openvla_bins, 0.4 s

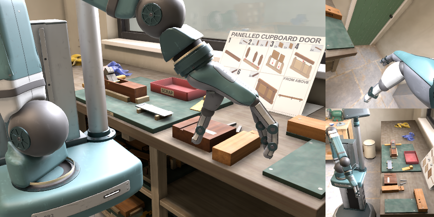R 114 56 536, 3 94 33, 93 10 -35, 96, tips 15 -12 123, 21 106 124, 4 106 125. Base. Camera 410, -3 -95 -32

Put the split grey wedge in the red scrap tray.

128 128 128 128 128 128 255 128 128 128 128 128 128 128 128 128 87 127 136
